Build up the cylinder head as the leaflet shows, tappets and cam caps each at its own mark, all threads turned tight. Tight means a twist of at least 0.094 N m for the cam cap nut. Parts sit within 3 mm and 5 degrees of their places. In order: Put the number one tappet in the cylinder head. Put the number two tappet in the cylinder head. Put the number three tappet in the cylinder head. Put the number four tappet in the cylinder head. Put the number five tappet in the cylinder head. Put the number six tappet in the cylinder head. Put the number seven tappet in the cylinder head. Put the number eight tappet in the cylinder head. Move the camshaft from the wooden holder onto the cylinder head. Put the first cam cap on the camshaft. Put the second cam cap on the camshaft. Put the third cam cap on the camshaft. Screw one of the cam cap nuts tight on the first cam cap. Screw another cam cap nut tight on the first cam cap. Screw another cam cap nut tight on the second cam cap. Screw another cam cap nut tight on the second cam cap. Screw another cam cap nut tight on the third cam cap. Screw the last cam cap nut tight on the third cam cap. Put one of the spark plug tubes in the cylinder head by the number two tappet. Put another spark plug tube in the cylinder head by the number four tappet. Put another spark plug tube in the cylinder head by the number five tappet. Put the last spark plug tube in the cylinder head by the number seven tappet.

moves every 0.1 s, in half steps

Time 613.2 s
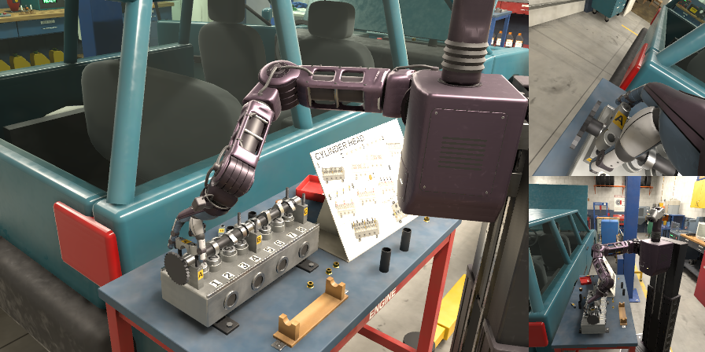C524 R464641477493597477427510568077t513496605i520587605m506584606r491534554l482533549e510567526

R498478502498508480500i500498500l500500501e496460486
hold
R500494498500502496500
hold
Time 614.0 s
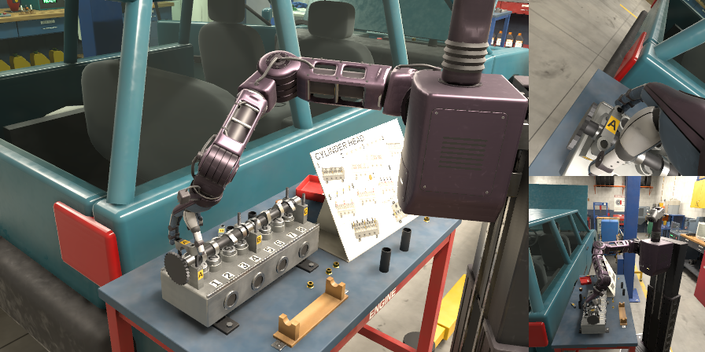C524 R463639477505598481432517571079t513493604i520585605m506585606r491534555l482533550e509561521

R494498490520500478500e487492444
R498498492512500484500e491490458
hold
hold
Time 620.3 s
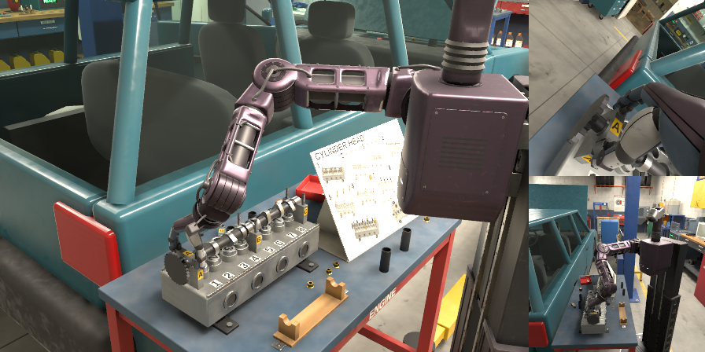C524 R463645477500600502424499565063t513500605i519575606m505575606r492535551l482533546e507563511

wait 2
Rt500503500i500498500m500499500
Rt500501500i500501500m500500501
Rt500498500i500502500m500502500
Rt500496500i500504500m500504500
Rt500493499i500507500m500510499r500500501l500500501
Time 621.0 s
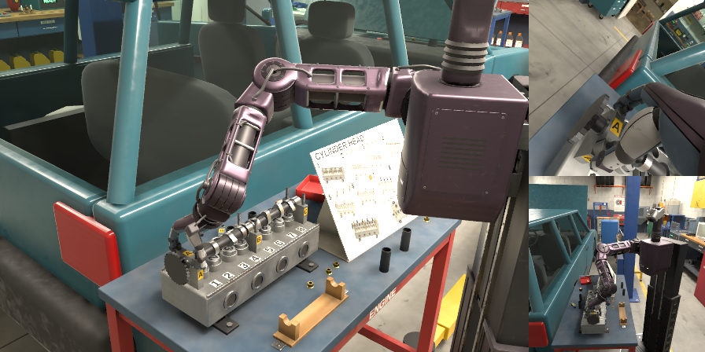C524 R463645477500600502424499565069t513497605i519578606m505578606r492535551l482533546e507563511

Rt500495500i500507500r500499502
Rr500499503l500499503
Ri500502500
Rt499501500r500500502
Ri501501500l501500501
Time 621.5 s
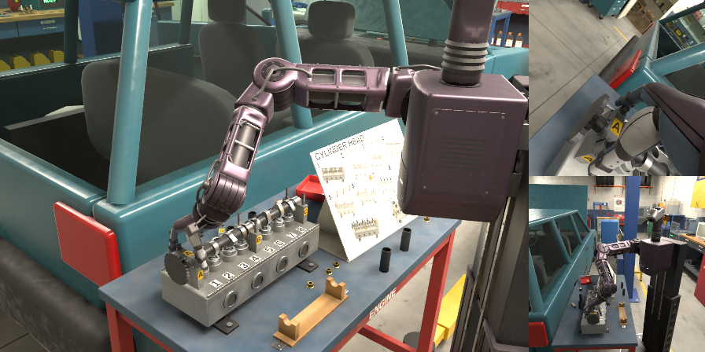C524 R463645477500600502424499565080t513493604i519585606m505586605r492534554l482532549e507563511

R502484500r500500501
R502458500
R504432514500502500500t500499500l500500501e508448522
R507418536500508500500e513434534
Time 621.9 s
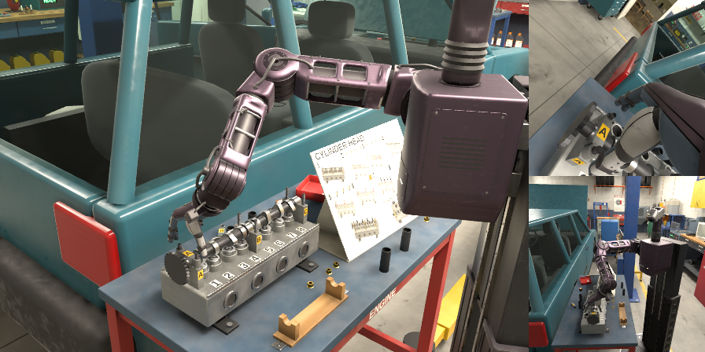C524 R464637478500600502425499566080t512493604i520586605m505586605r492534555l482532550e507558512

R511430564500516500500e519426540
R513458588498526500500e521446548
R514488604498534500500e521476556
R516508612500536500500e523498566
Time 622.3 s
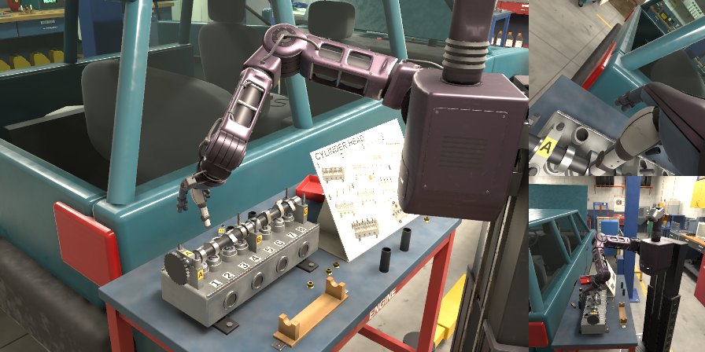C524 R465630492500600501435499576081t512493604i520586605m505586605r492534555l482532550e511548522

R516518616500536500500e523508564
R516522614500534500500
R516522612500534500500
R516520612500532500500
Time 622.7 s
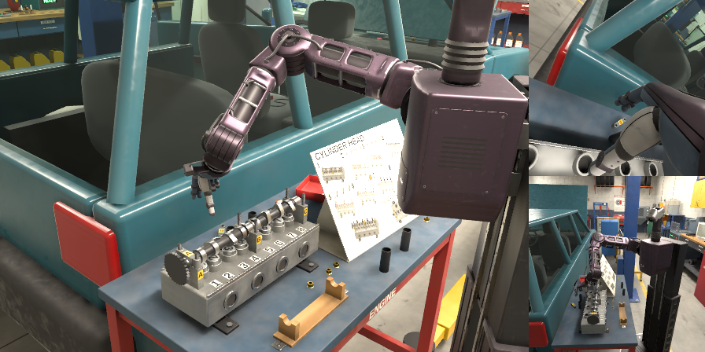C524 R468634517500600500456500590081t512493604i520586605m505586605r492534555l482532550e516550534

R516520614500532500500e529514554
R516520614500534500500e529510548
R514520612500534500500e529524548
R514522612500534500500
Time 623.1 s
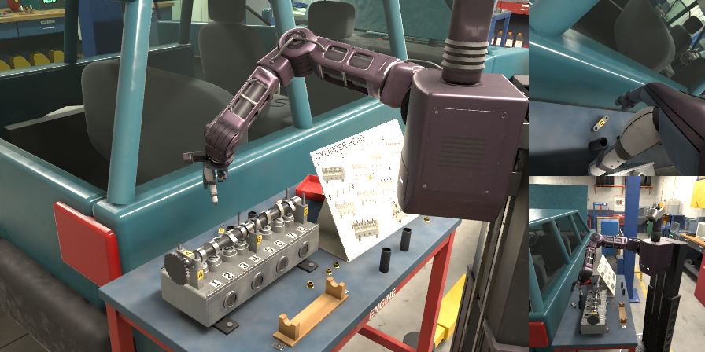C524 R470638539501600500477501597081t512493604i520586605m505586605r492534555l482532550e521553545

R516532608500536500500
R514544602500538502500
R513564586502532500500
R509582570502520500500
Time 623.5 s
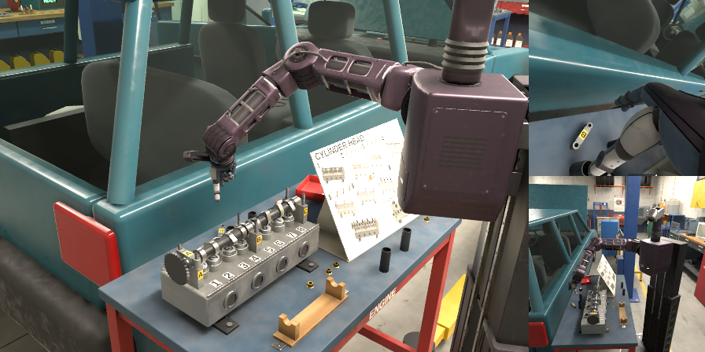C524 R473648559501600499499501600081t512493604i520586605m505586605r492534555l482532550e525562551

R507596548e502586500
R506606528e506596494
R506602512e504598486
R502586502e498578476
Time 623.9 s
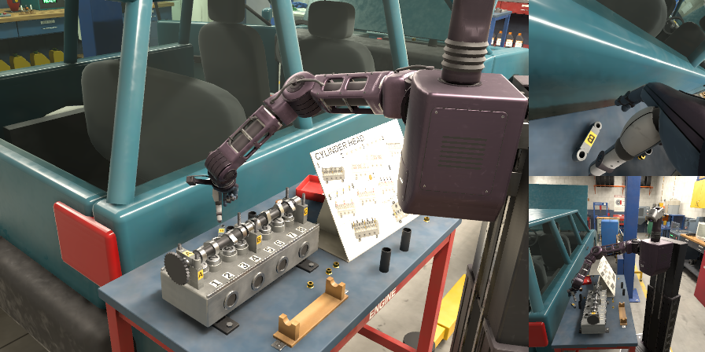C524 R473668564501600499501501600081t512493604i520586605m505586605r492534555l482532550e525579549

R500558496
R500528496
hold
hold
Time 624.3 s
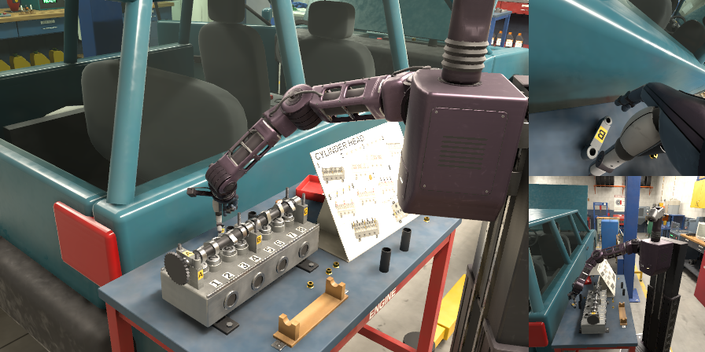C524 R473674564500600500501500600081t512493604i520586605m505586605r492534555l482532550e525585546

hold
R502516496
R504534496502502502500e504536488
R504546496
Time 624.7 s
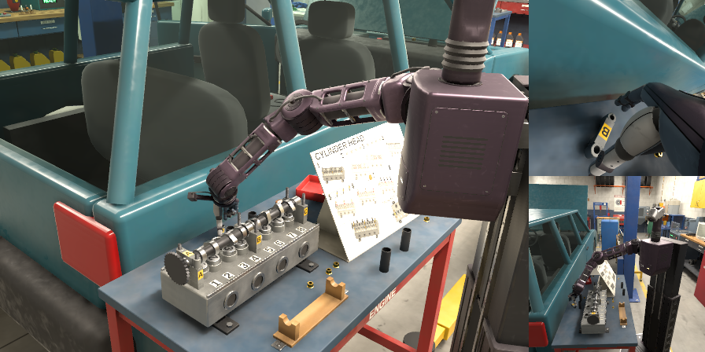C524 R474678564500600500501500600081t512493604i520586605m505586605r492534555l482532550e525588545

R502542498
R502526498500500500500
R502512498
hold
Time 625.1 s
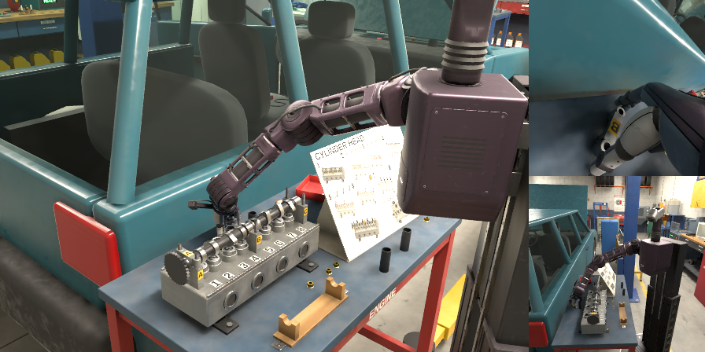C524 R474683564500600500502500600081t512493604i520586605m505586605r492534555l482532550e525594542

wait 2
Rt500505500i500497500m500495500
hold
Rt500505500i500497500m500495500
Rt500504500i500497500m500495500
Rt500505500i500496500m500495500
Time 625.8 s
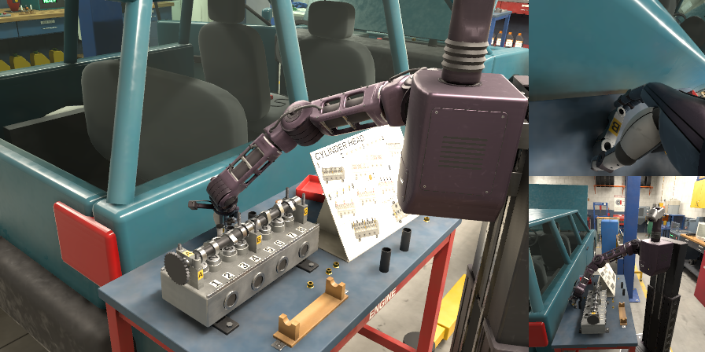C524 R474683564500600500502500600070t513499604i520582606m505580605r492534555l482532550e525594542

Rt500505500m500495500
Rt500505500i500497500m500495500
Rt499500500i500497500m501500500
Rt500502500i500501500m500499500
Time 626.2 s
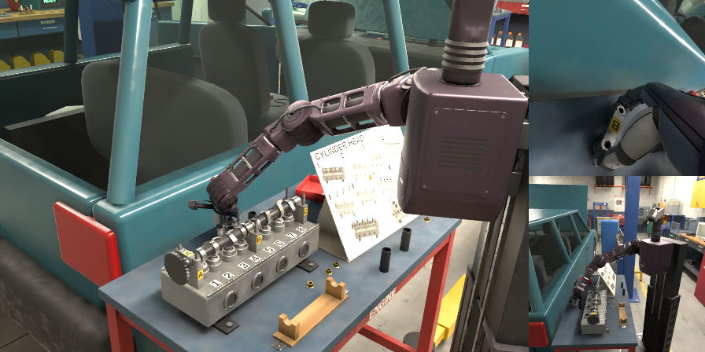C524 R474683564500600500502500600063t513502604i520578606m505576605r492534555l482532550e525594542

Rt500506500i499500500m500499500r500500499l500501499
R502482498m500498500r500500498l501500498
R502452498i499498500
R502420496t501504500i500496500m500497499r500500498l500500498
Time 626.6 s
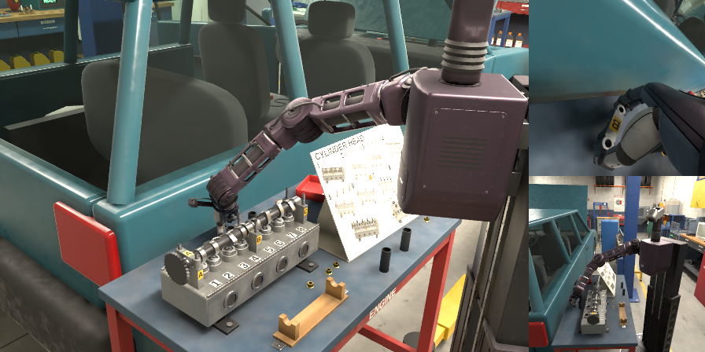C524 R474679564500600500502500600062t512504604i520580605m505576605r492534554l482533549e525591544

R504396494500498500500r500500498
R508394490500480500500m500497500e525416556
R510408486500452500500t500505500i499496500r500501498l500501499e537420559
R514424482500430500500e553428561
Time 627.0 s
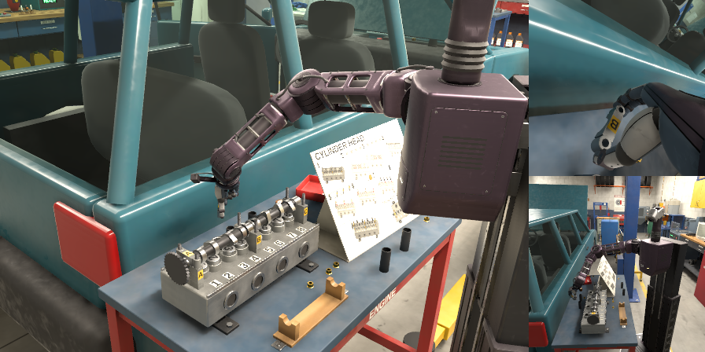C524 R475661563499600500489500599060t513504604i520578605m505574605r492534552l482533547e530576555

R518432478498420498500e569448563
R518432476498420498500e581462561
R518432474500420500500e589480557
R516430476500420502500e587476549
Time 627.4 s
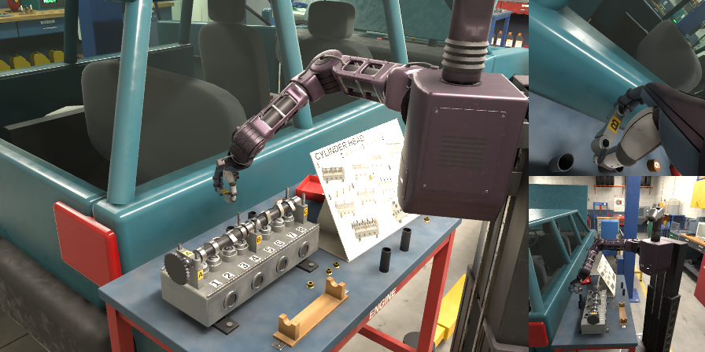C524 R477649560500600500445500584060t513504604i520578605m505574605r492535551l482534547e544568566

R518432476500420500500e579472541
R516432476500418500500
R518434476500420500500e574478525
R518432476500418500500e570484521
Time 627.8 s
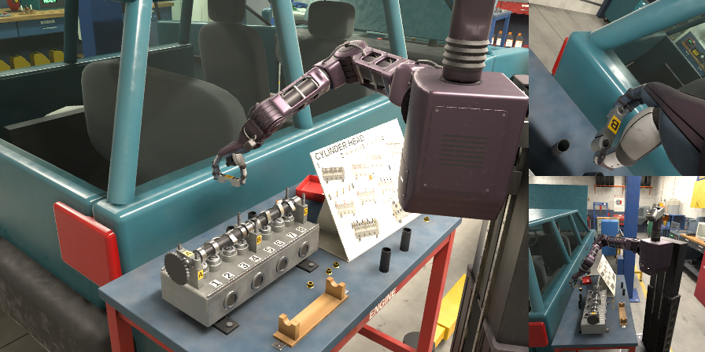C524 R481635555500600500408500538060t513504604i520578605m505574605r492535551l482534547e559563573

R518432478500420500500
R514438480500426500500
R510452482500442500500
R506468488500462500500
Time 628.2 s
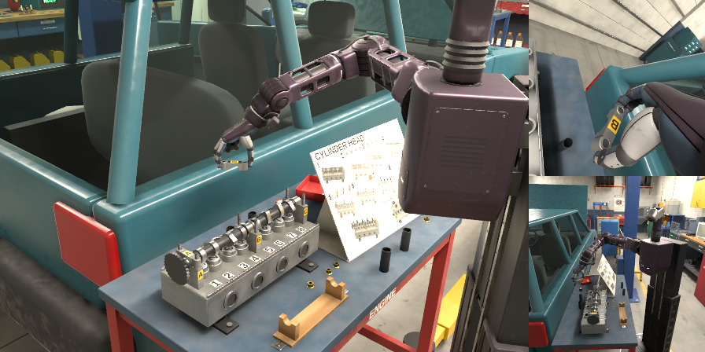C524 R484624551500600500400500492060t513504604i520578605m505574605r492535551l482534547e568560575

R502484492500480500500
hold
hold
R502500498
hold
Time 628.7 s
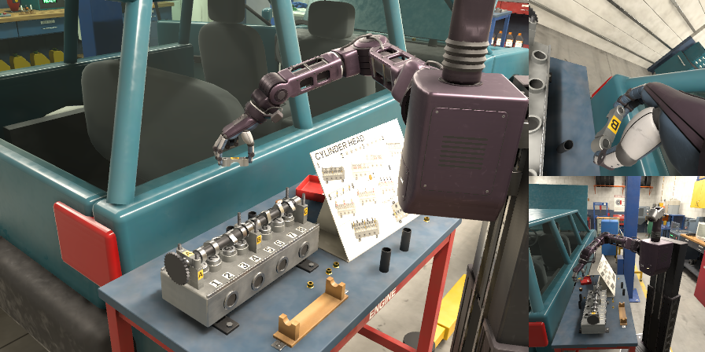C524 R484622551499600500401499483060t513504604i520578605m505574605r492535551l482534547e568560576

R502492498e500490500
R500476498e500474500
R500458498e500458500
R500446496e502448500
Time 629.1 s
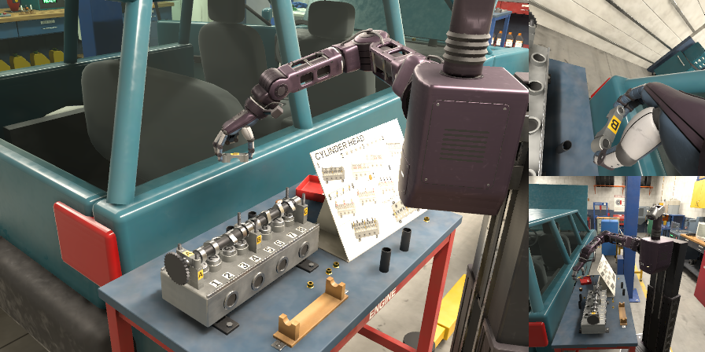C524 R484618551500600500401500483060t513504604i520578605m505574605r492535551l482534547e568556576

R502436496e504448500
R502444496e504454500
R502454498e502462500
R500462498e500464500
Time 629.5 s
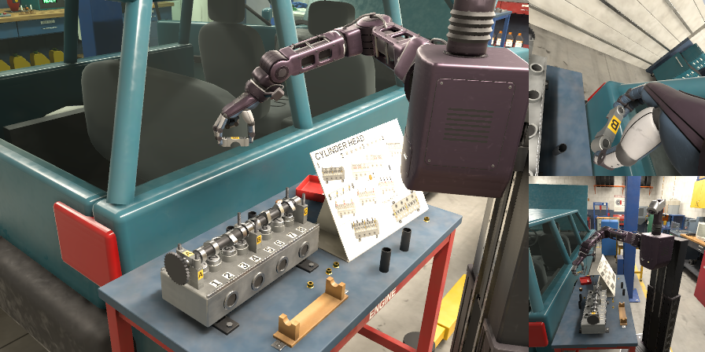C524 R484607551500600500401500483060t513504604i520578605m505574605r492535551l482534547e569547576

R500464498e500464500
R500464498e500464500
R500464498e500464500
R500464496t499505501m501499500e500464500
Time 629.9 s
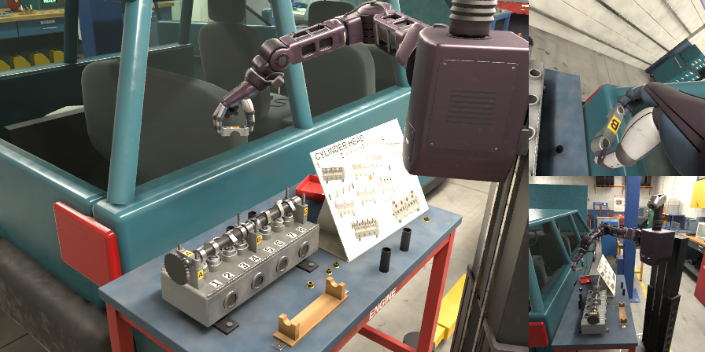C524 R484601551500600500401500483060t513504604i520578605m505574605r492535551l482534547e569540576

R502464496e500464500
R502472496e498464500
R502486498
hold
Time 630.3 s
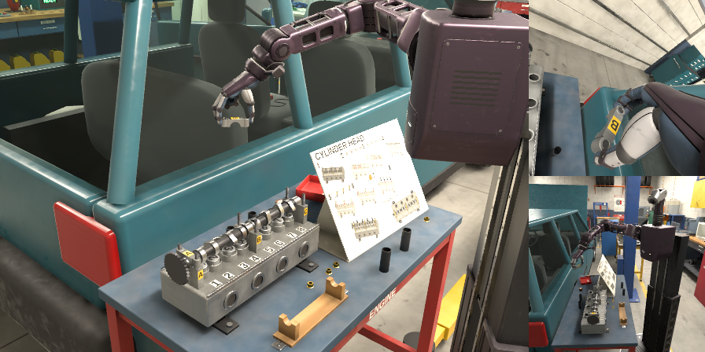C524 R484595551500600500401499483060t512504605i520578605m505574605r492535551l482534547e568533576

hold
hold
hold
hold
Rt501505500 B500498506
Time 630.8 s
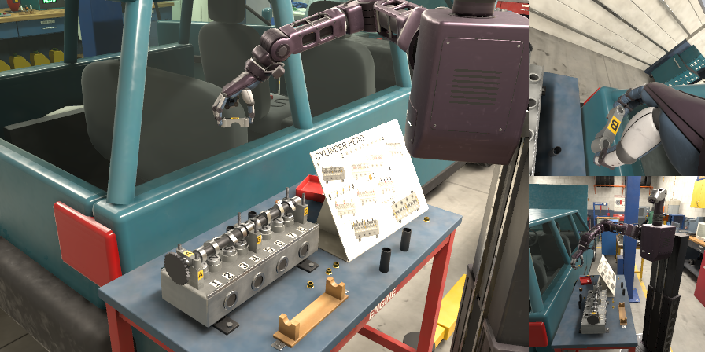C524 R484596551500600500401500483060t512504605i520578605m505574605r492535551l482534547e568533576

B501494518
B503489533
B505485547
B506481560
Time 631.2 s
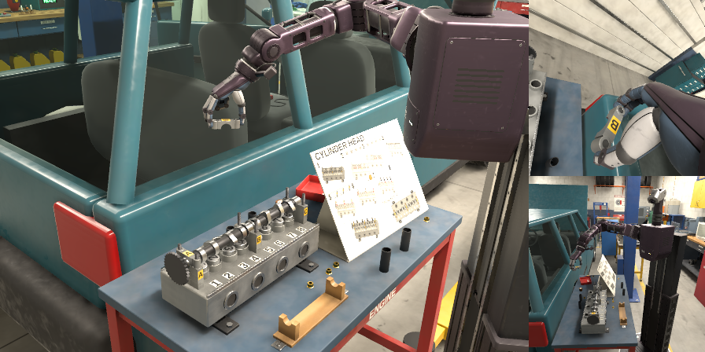C524 R477595545499600500403499475060t512504605i520578605m505574605r492535551l482534547e558533577

B507478569
B507477575
B507476576
B507476576
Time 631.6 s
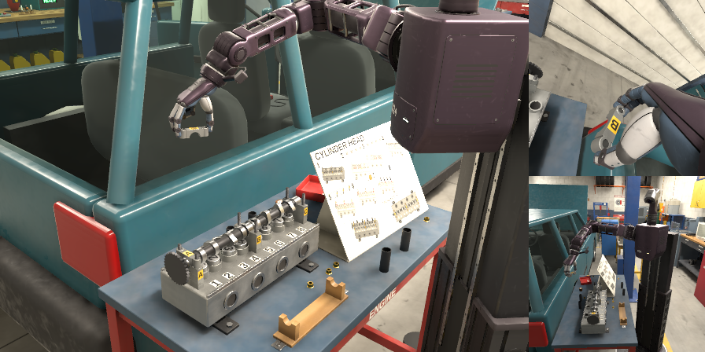C524 R459596529500600500410500456060t512504605i520578605m505574605r492535551l482534547e533533577

B507478571
B506481562
B505484551
B504488539
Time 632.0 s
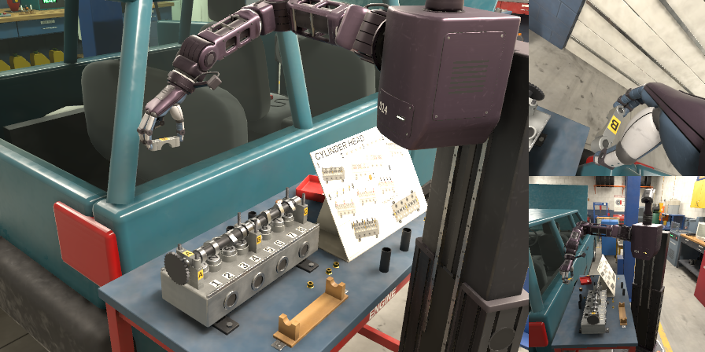C524 R447596512500600500420500440060t512504605i520578605m505574605r492535551l482534547e511533572

B502493524
hold
hold
hold
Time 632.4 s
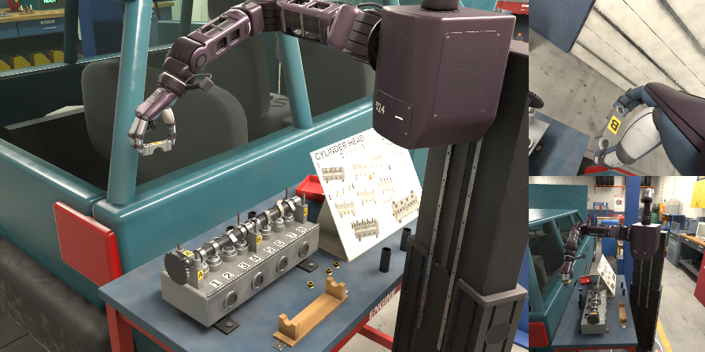C524 R445596508500600500422500437060t512504605i520578605m505574605r492535551l482534547e506533570

hold
hold
R516512500500482500500
R536524501500464500500e518520516
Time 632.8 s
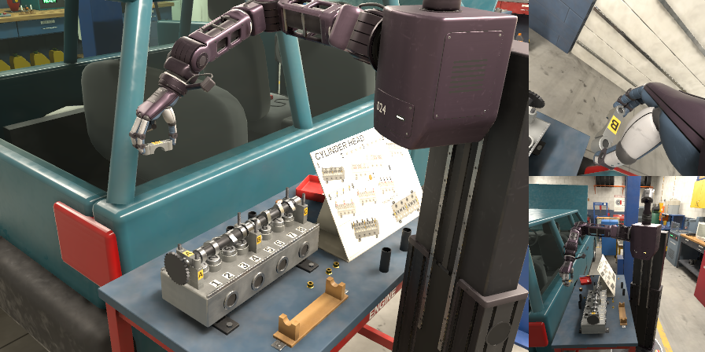C524 R445596508500600500424500435060t512504605i520578605m505574605r492535551l482534547e506534571

R558540503500444500500
R568546503500432500500
R572552505500424500500
R572552503500424500500
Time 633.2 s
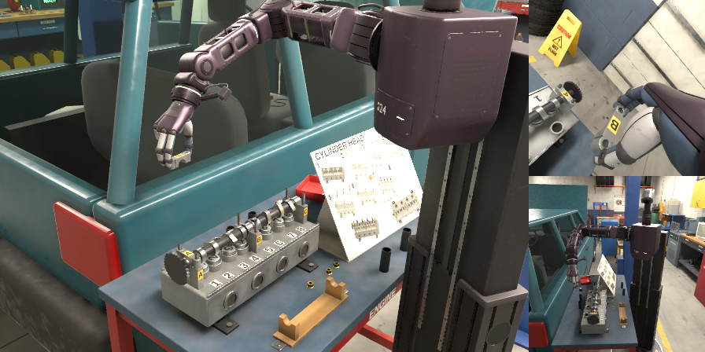C524 R457605509500600500456500410060t512504605i520578605m505574605r492535551l482534547e510538574

R574556503500422500500
R574554503500422502500
R574554503500422500500t502505500m500498500
R574552503500422500500
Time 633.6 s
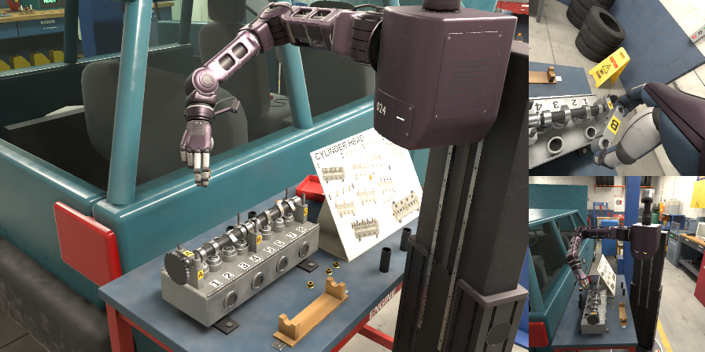C524 R471615510500600500505500400060t513504605i520578605m505574605r492535551l482534547e510542574

R574554503502422500500e478516482
R572554505502422500500e476514480
R574554503500422500500e472516476
R570554505500426500500t499505500m500499500e474520476
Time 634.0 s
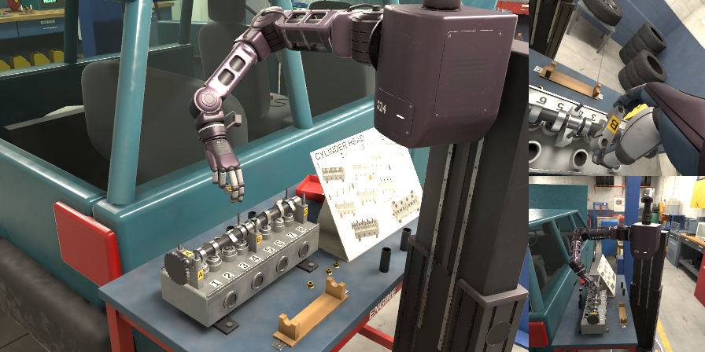C524 R484626511500600500553500415060t514504605i520578605m505573605r492535551l482534547e506545570

R556552503500440500500e476522476
R538548503500460500500e478518478
R520530500500480500500e486510486
R506512498e496504496
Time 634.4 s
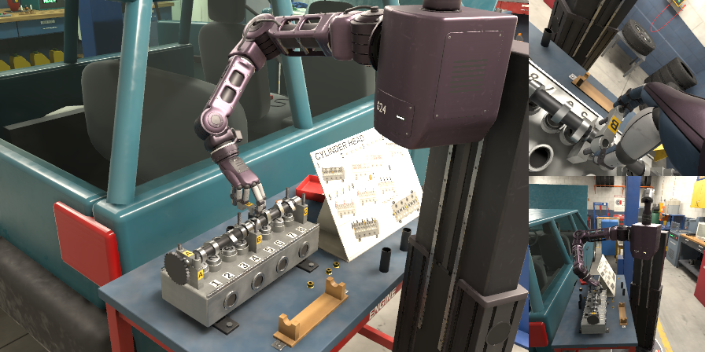C524 R493635512501600500576499435060t513504605i520578605m505573605r492535551l482534547e502549566

R502500498
hold
hold
R500498496500498502500
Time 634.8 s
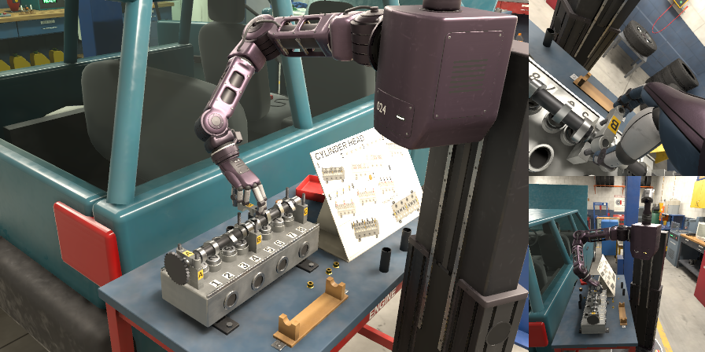C524 R493635512500600500576500436060t513504605i520578605m505573605r492535551l482534547e502549566

R498498494498494504500
R498498494498494506500
R498500494498494504500
R500500496
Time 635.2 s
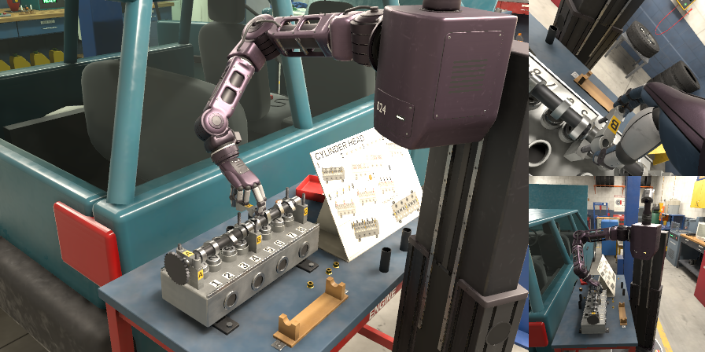C524 R492635511498600498579501438060t513504605i520578605m505573605r492535551l482534547e501549566

R500500496500498502500
R502498498
hold
hold
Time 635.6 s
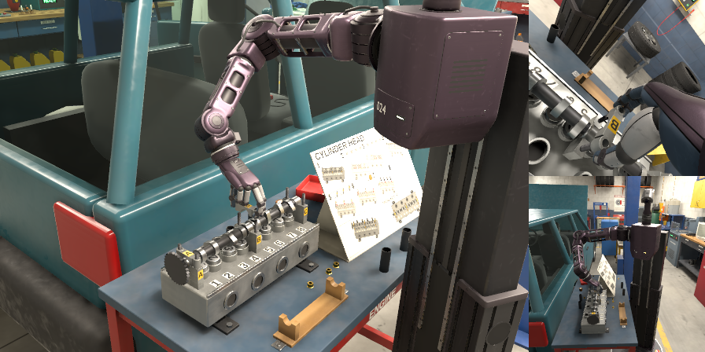C524 R492635511497600498579501439060t513504605i520578605m505573605r492535551l482534547e501549566

R502500498500500498500
R502502500
R502510500
R502518500
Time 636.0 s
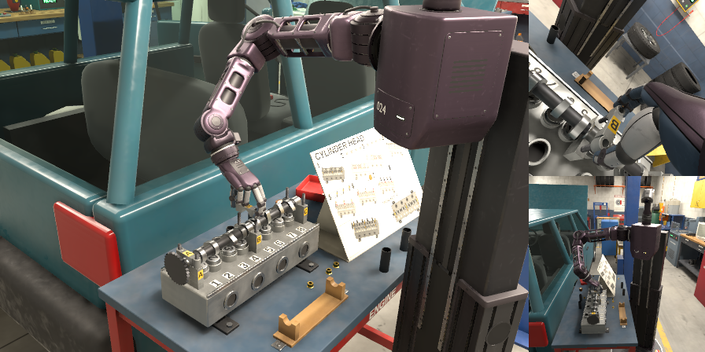C524 R492635511498600498579501439060t513504605i520578605m505573605r492535551l482534547e501549566

R502524498
R502526498
R502526498
R502526498
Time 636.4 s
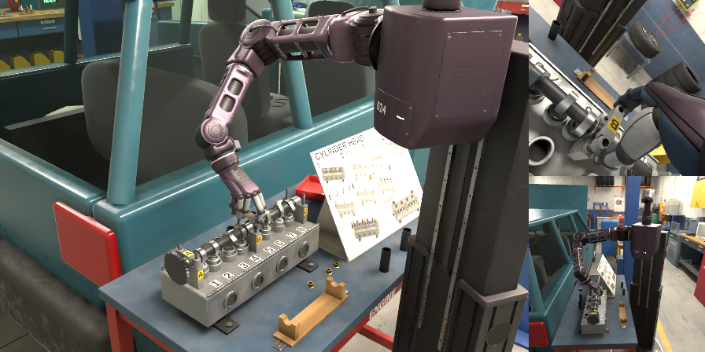C524 R492640511498600498579501439059t512504605i520578605m504573605r492535551l482534547e500552564

R502524498
R502524498
R502516498
hold
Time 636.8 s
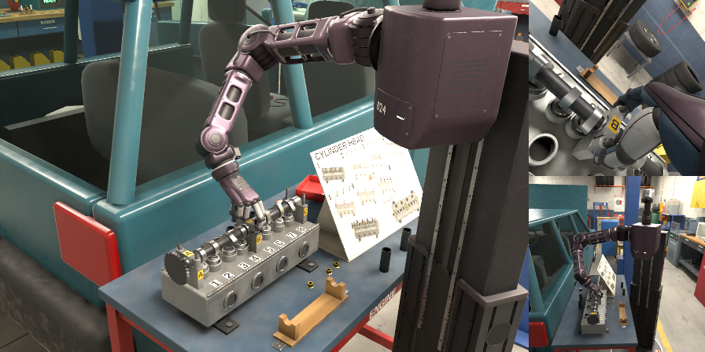C524 R492645511498600498579501439059t512504605i520578605m504573605r492535551l482534547e499554562

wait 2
Rt500502500i500498500
Rt501500500i500501500m501500500
Rt500498500i500502500m500502500
Rt500496500i500504500m500505500
